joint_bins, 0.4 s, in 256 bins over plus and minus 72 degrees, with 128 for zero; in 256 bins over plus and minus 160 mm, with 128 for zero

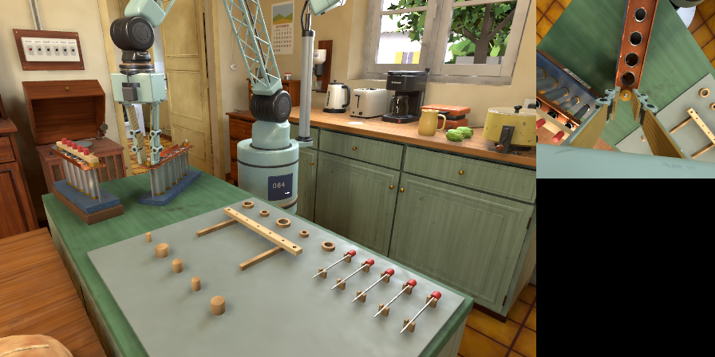R joints 63 23 118 0 40 153, 317 -557 159, 0 0 -100, 58 82 0, 28. Torso joints 38. Base. Camera 1318 -637 426, -85 41 -34, 44 90 0

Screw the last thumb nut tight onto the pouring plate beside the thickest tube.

128 128 128 129 128 149 62 128 128 128 128
